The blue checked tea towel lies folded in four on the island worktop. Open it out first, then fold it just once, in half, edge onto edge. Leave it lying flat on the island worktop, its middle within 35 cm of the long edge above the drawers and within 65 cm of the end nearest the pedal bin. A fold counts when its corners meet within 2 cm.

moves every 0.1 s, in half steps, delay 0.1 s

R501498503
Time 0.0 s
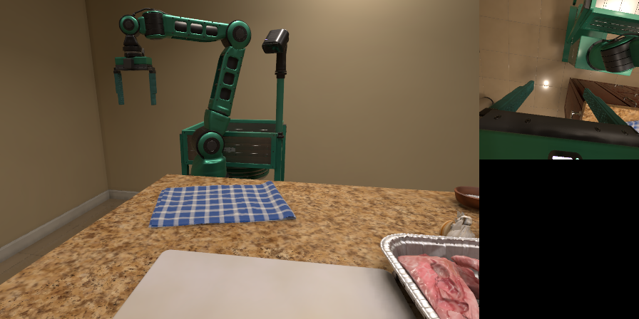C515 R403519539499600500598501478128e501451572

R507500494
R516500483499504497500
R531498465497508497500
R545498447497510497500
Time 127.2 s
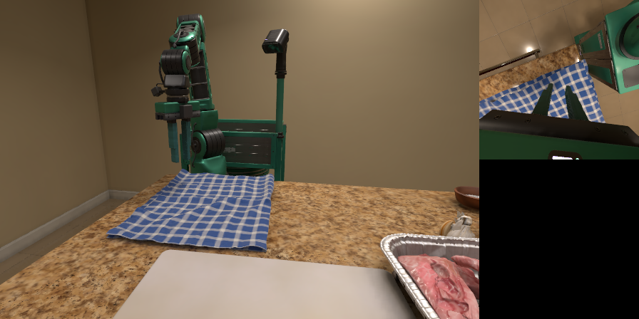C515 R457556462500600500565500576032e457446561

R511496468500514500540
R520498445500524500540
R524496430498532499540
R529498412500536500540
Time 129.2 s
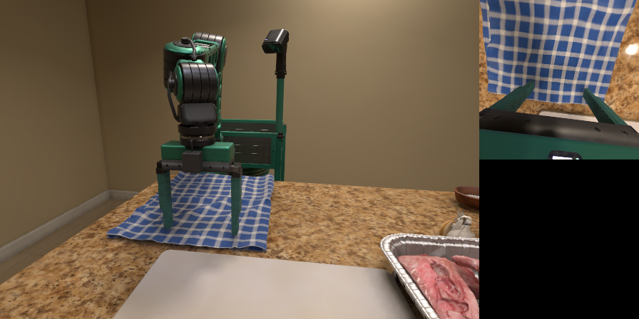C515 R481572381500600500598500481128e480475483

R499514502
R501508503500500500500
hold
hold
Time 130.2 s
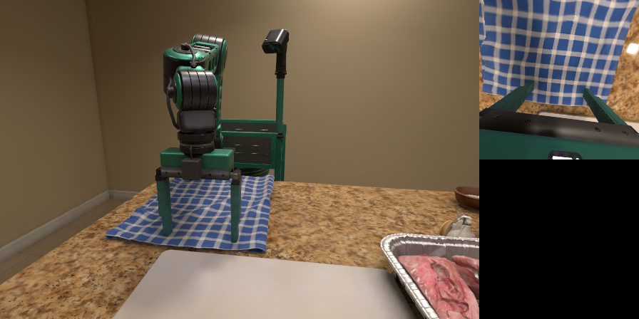C515 R481574379500600500598500481128e479477480

R493504480500502500500
R496502483
R497496490
R499486497
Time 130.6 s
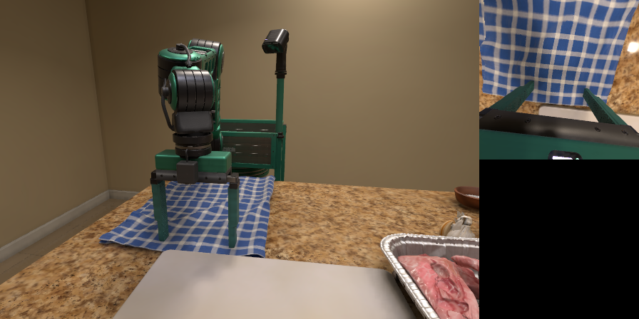C515 R480574375500600500598500481128e477481477

R499464502
R501448503
R500462504
R500488504
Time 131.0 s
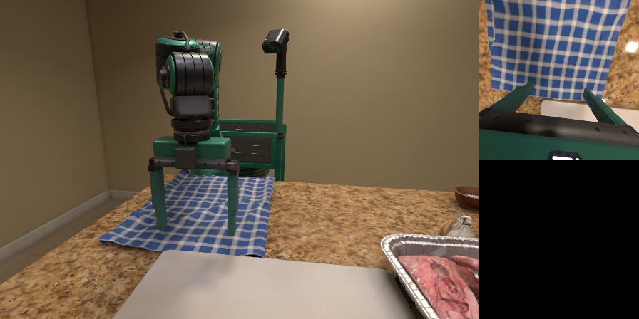C515 R480566374500600500598500481128e476479478

hold
R501498503
R500496504500500500460
R498490516500504500460
R494482532499506502460
R489470554499510502500
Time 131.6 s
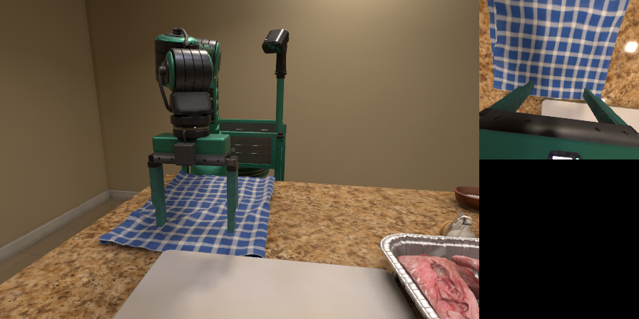C515 R479565376500600500598500479127e476476481

R486464572500514500460
R482458588500518500460
R480462593502520501460
R478470599502522501460
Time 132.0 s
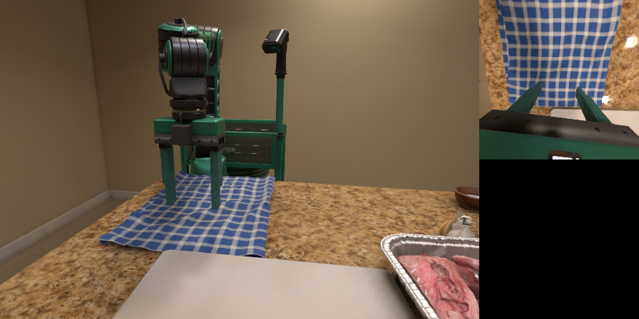C515 R476558392500600499595500468080e477464497

R476482602500522500479
R478492603500524500500
R477498605502524501500
R476502607502524501500
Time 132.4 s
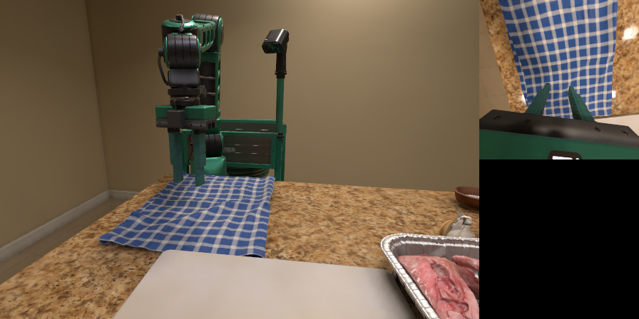C515 R470555413501600499588499452044e476453517

R475502604501524503500
R476500602501526503500
R477500605502526501500
R476500602500524500500
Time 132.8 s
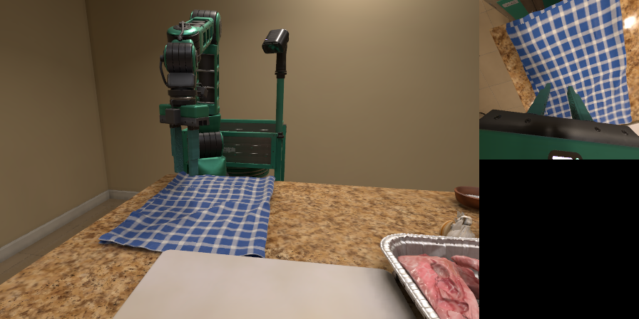C515 R465556435500600500577500436044e472447537

R478502603500524500500
R476502602502524501500
R476506602502524501500
R480510593502520501500
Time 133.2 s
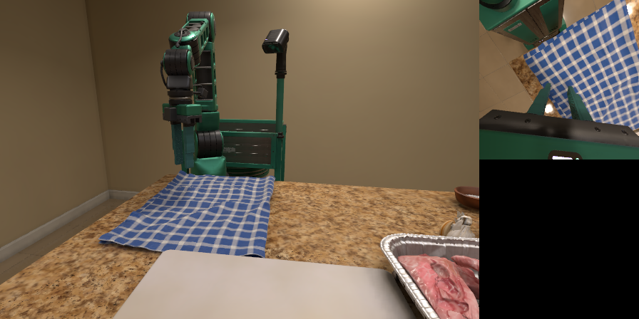C515 R460557457500600499564500423044e466445558

R482514581502518501500
R486512561502514501500
R491508537500510500500
R496504520
